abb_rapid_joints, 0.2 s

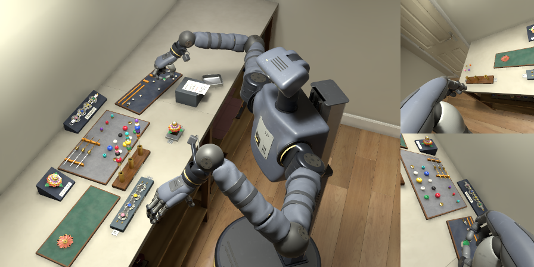R joints 98 114 -86 112 88 -63 4, 370 -562 169, 4 -1 -100, 100 -9 4, 3, tips 18 33 106, 19 58 108, 6 44 64, -10 41 58, -22 41 52. L joints 110 57 -68 98 82 -99 39, 531 300 374, 0 0 -100, -100 0 0, 96, tips 15 12 123, 21 -106 124, 4 -106 125, -13 -107 122, -28 -104 102. Torso joints 661. Base. Camera 676 1073 1420, -20 -69 -69, -96 27 1
T_ROB_R: MoveAbsJ [98.4,113.8,-86.1,111.9,88.4,-63.0,3.6], vmax, fine, tool0;
T_ROB_R: g_MoveTo 2.9;
T_ROB_R: Set_thumb [17.8,33.3,106.4];
T_ROB_R: Set_index [18.7,58.3,107.5];
T_ROB_R: Set_middle [6.2,44.2,64.2];
T_ROB_R: Set_ring [-10.4,41.4,57.5];
T_ROB_R: Set_little [-21.7,41.2,52.0];
T_ROB_L: MoveAbsJ [109.5,57.0,-67.8,98.1,81.6,-98.6,38.7], vmax, fine, tool0;
T_ROB_L: g_MoveTo 96.0;
T_ROB_L: Set_thumb [15.1,12.0,123.1];
T_ROB_L: Set_index [21.1,-105.7,124.2];
T_ROB_L: Set_middle [4.0,-106.2,125.3];
T_ROB_L: Set_ring [-12.5,-106.9,121.5];
T_ROB_L: Set_little [-28.1,-104.4,102.2];
Set_torso [660.5];
Set_base [0.0,0.0,0.0];

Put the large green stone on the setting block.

T_ROB_R: MoveAbsJ [96.8,109.3,-82.9,117.4,83.9,-65.3,16.5], vmax, fine, tool0;
T_ROB_R: g_MoveTo 0.0;
T_ROB_R: Set_thumb [18.5,35.7,105.0];
T_ROB_R: Set_index [19.2,54.7,105.8];
T_ROB_R: Set_middle [6.2,44.3,64.2];
T_ROB_R: Set_ring [-10.1,41.3,57.8];
T_ROB_R: Set_little [-21.2,40.8,52.2];
T_ROB_L: MoveAbsJ [109.7,56.9,-67.8,97.8,81.7,-98.8,38.6], vmax, fine, tool0;
Set_torso [658.4];
Set_base [-0.3,0.0,0.0];
